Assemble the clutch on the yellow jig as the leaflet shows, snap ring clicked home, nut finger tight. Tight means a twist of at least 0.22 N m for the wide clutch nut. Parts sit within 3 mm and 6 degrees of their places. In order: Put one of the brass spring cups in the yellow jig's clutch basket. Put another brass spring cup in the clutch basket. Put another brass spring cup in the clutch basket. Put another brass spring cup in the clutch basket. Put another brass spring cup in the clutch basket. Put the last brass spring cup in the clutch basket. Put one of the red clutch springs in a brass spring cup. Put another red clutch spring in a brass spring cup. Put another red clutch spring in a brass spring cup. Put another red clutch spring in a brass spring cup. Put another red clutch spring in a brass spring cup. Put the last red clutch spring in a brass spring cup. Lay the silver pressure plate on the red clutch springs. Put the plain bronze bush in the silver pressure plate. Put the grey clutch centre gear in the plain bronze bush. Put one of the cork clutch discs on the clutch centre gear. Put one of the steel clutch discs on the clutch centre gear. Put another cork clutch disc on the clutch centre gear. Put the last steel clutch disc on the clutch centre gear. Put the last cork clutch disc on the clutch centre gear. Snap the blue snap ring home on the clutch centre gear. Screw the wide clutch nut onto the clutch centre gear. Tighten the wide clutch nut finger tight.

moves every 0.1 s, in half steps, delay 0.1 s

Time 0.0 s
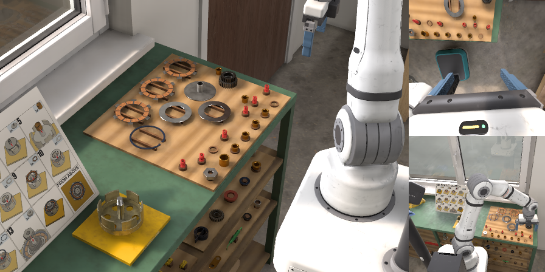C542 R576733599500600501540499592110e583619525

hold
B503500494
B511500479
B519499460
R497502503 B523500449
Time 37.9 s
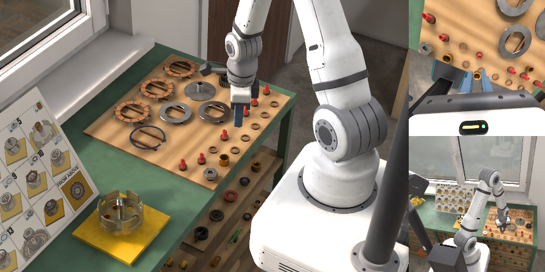C542 R529778573499600501502499600018e546632546

R433484417
R433484417500500500500
R432484416
R432484416
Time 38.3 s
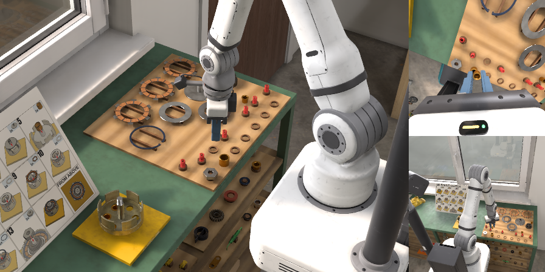C542 R514775555499600501502499600018e538629533

R432484416
R431484418
R431484418
R429484416
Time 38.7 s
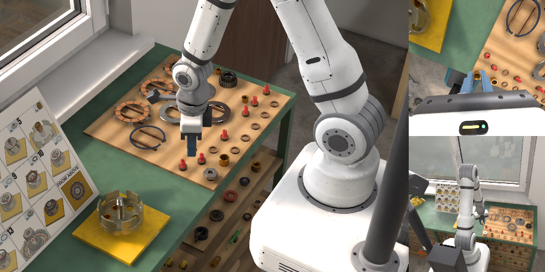C542 R500771537500600501502499600018e532627519

R430484415
R432486416
R431488418
R429492416
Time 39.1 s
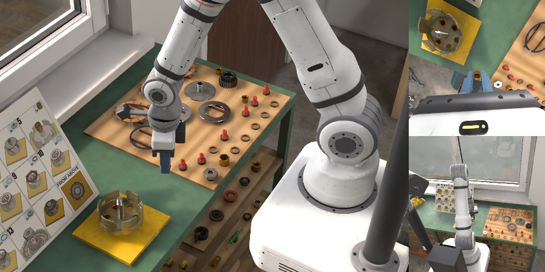C542 R485768519499600501502499600018e527627508

R432500419
R449524437
R467546463
R484550484
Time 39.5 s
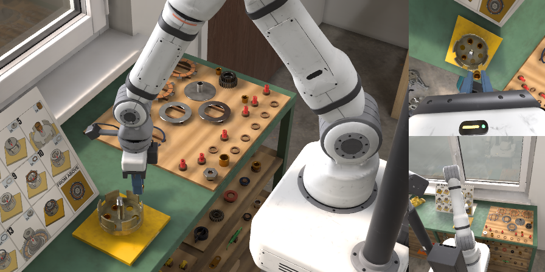C542 R472768503499600500502500600018e520631499

R496538495
R500518500
hold
R500500500
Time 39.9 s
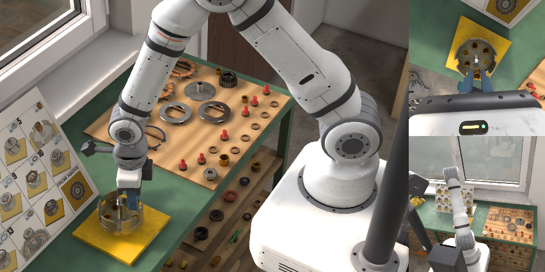C542 R470777501499600500502500600018e513636498

hold
R500504500
R500518500
R502534501
R500538500
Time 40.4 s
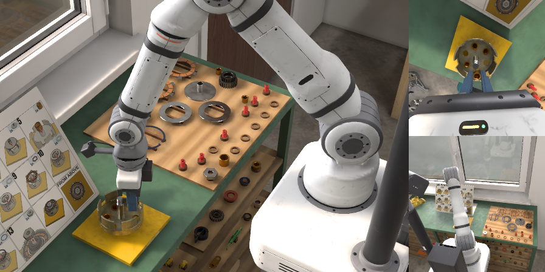C542 R470778501499600500502500600018e512637498

R500532500
R500522500
R503514500
R500506500
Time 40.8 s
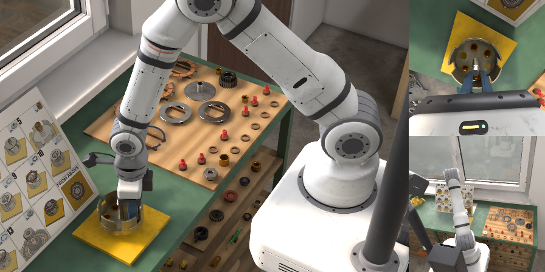C542 R470785501499600500502500600018e507642499

R500502500
hold
hold
R500504500
R500508500500500500515
